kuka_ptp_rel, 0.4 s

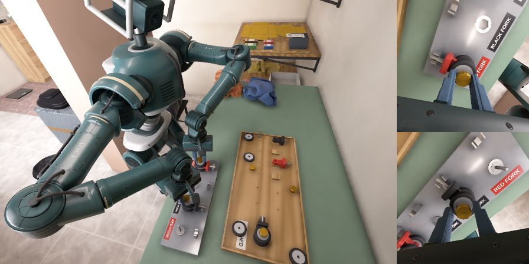R joints 72 85 -97 140 -110 76 -93, 264 -302 83, 0 0 -100, -49 -87 0, 35. L joints 94 -13 -111 101 -89 68 -142, 253 -123 81, 0 0 -100, -97 -25 0, 25. Torso joints 412. Base. Camera 451 -583 703, -28 67 -68, 94 32 -7

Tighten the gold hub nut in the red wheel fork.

R: PTP_REL {A1 6.23, A2 0.83, A3 -5.51, A4 0.66, A5 0.83, A6 -0.29, A7 -37.70}
R: GRIP(11.6)
L: PTP_REL {A1 1.08, A2 -0.20, A3 0.14, A4 0.19, A5 1.09, A6 -0.30, A7 -8.40}
L: GRIP(34.5)
SET_torso({t1 -3.8})
